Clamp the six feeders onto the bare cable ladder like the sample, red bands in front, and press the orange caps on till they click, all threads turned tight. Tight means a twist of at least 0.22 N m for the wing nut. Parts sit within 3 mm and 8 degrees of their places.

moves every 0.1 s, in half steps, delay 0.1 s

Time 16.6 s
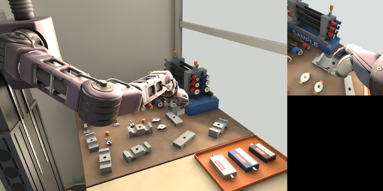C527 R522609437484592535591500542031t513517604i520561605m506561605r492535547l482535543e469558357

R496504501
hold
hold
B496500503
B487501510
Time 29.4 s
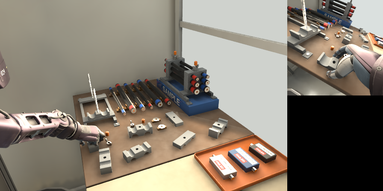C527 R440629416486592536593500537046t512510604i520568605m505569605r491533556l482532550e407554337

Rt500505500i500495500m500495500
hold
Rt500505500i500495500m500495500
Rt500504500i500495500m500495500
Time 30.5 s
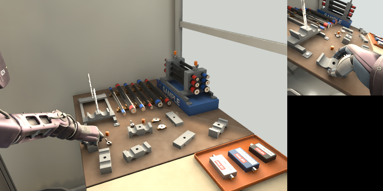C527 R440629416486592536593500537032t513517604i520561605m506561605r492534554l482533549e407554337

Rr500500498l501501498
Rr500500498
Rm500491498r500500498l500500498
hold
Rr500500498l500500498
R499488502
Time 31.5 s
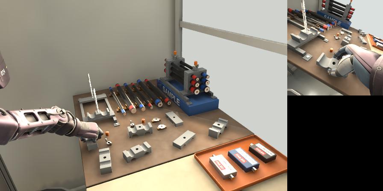C527 R440624416486592536593500537031t512517604i520560605m505560605r492533549l482534544e406551336

R481398535500478500500
R473416551500466500500
R468438563500460500500
R466458568501458502500e541500526
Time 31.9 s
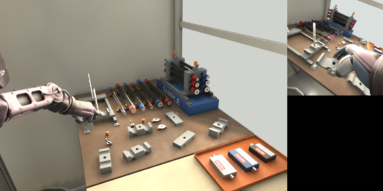C527 R437607420483592534589500545031t512517604i520560605m505560605r492534548l482534543e405545334

R468468570501458502500e549500534
R469470572502458501500
R471472573500458500500
R474470576500458500500
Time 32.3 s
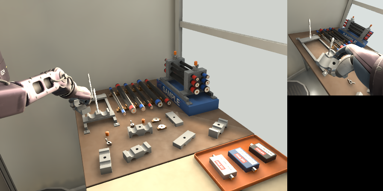C527 R431599432474592528574500568031t512517604i520560605m505560605r492534548l482534543e414545340

R477470578500458500500
R478470581500458500500
R481472585502458499500
R483472586502458499500e559488589
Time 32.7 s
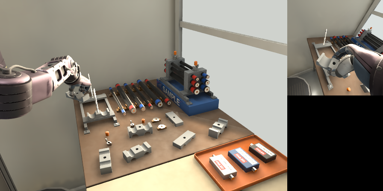C527 R426593446467592520552500586031t512517604i520560605m505560605r492534548l482534543e426546353

R488472589500458500500
R491470592500458500500
R495470597500458500500
R496470601502458499500
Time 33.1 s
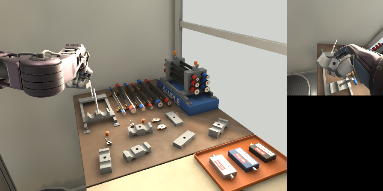C527 R423587465462592508522500598031t512517604i520560605m505560605r492534548l482534543e437544372

R500470602500460500500
R503470605500458500500
R505472605500458500500
R504486601502460499500
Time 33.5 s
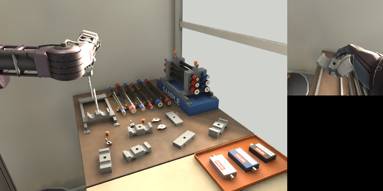C527 R423582482461592499497500600031t512517604i520560605m505560605r492534548l482534543e443544396

R502510593502464499500
R500532573502472499500e478516598
R500544542
R500538515501496498500
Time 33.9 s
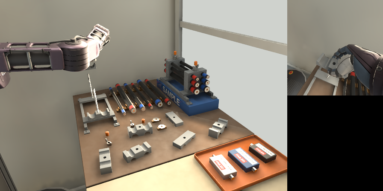C527 R424581500462592489471500596031t512517604i520560605m505560605r492534548l482534543e440546420

hold
R499506498
hold
hold
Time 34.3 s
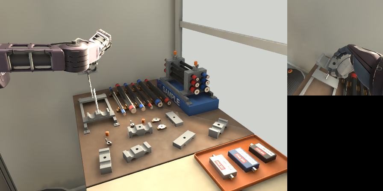C527 R424587503463592488467499594031t512517604i520560605m505560605r492534548l482534543e439548422

hold
hold
R496498499
hold
hold
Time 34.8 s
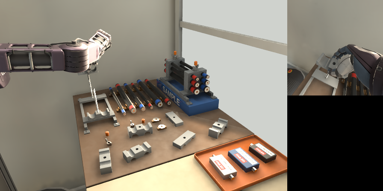C527 R424587503463592488467499594031t512517604i520560605m505560605r492534548l482534543e439549422

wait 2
R496502501499500496500
R496506501
R496508501499502496500
R496508501
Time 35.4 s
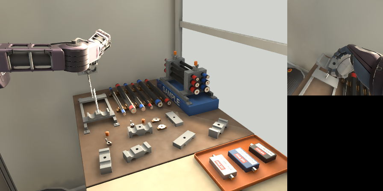C527 R424588503464593488467500594031t512517604i520560605m505560605r492534548l482534543e439548422

R496508501
R496506501
R498504501
hold
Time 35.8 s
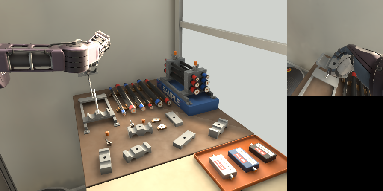C527 R424589504465593488468500595031t512517604i520560605m505560605r492534548l482534543e439549422

hold
hold
R496518501
R496538501
R498564501
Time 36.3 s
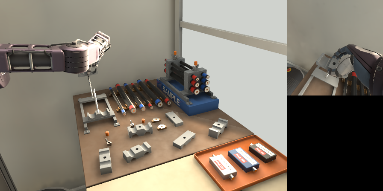C527 R424590503465593488468500595031t512517604i520560605m505560605r492534548l482534543e439550422

R498578501
R498590501
R498590501e483546507
R498584501e482542509
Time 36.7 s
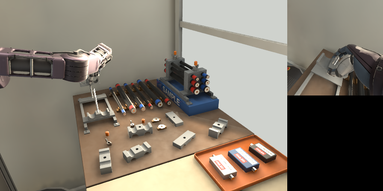C527 R424605503465593488468500595031t512517604i520560605m505560605r492534548l482534543e436558423

R498574499t500518496i500492499m500491497r500501499l500501499e484534509
R496556499
R496538501t500514497i500494499m500493497r500501500
R498518501t501505499i499498499m500497499r500500501l500499501
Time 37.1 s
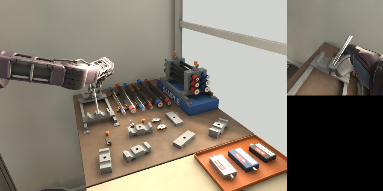C527 R424619503465593488468500595031t512517604i520560605m505561605r492535547l482535543e433565425

Rt501499500i499501500m500501500r500499501l500499501
Rt501497500i499503500m500503500
Rt501495500i500505500m500505500
Rt501495500i500506500m500506500r500500503l500500502
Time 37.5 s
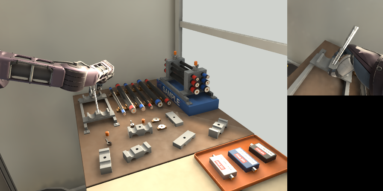C527 R424622503465593488468500595035t512515604i519562605m506562605r492534548l481534543e432567425

Rt500497500i500504500m500504500r500499503l500499503
Rm500501500r500499503
Rt500501500r500500504l501498503
Rr500500504l501499504
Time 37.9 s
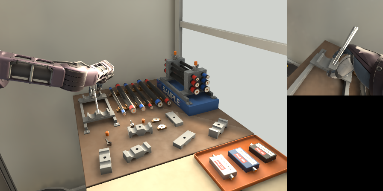C527 R424622503465593488468500595044t512511604i519567605m506568605r492533551l481534546e432567425

Rr500500502l501500501
Rr500500501l500500501
Rr500501501l500500501
hold
R501490502t500502500i500499500m500499500
R505472503501504498500t501508499i500496499m500496499r500500499l500501500
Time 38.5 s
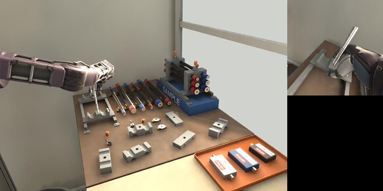C527 R424622503465593488468500595043t512512604i519567605m506567605r492534555l482532550e432567425

R517458508503514495500t500503500i500499500m500499500r499500500
R532458511502528493500t500509499i500495500m500495499r500500499l500500499
R544466516502536491500t500501500i500499500m500499500r500500501l500500501
R551474517504540491500t500508499i500495499m500495499r500500499l500500499
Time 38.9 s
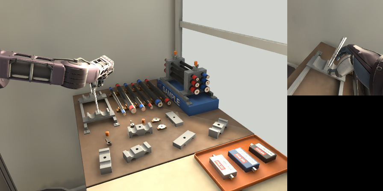C527 R426616504466594491474500596036t513516604i519565605m506565605r492534555l482533549e435563423

R549480517504540491500t500496501i501500500m500500501r500500501l500500501
R548484515503540489500
R545488512503540489500i500502501m500502501e512470492
R543488511503540489500
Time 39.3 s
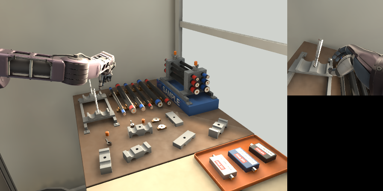C527 R437612508471596502503499600032t513518604i520562605m506562605r492534555l482533550e437559420

R540492507501542489500
R537494504501542489500
R536498502501542489500
R535500500499540490500
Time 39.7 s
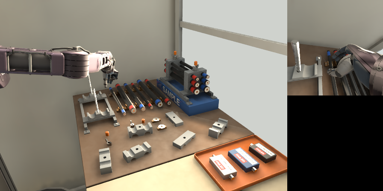C527 R445610510479597509527497596035t513516605i520564606m506563605r492534556l482533550e439553419

R532502497499540488500
R530504496497540488500
R527506494499542488500
R527508492499542490500
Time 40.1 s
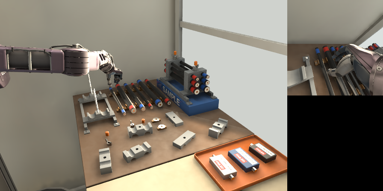C527 R453610509490599513554494584035t513516605i520563606m506563605r492534556l482533550e439551419

R526510490497542490500
R524510489497542488500
R523512487497542488500e493512519
R521514486497540488500
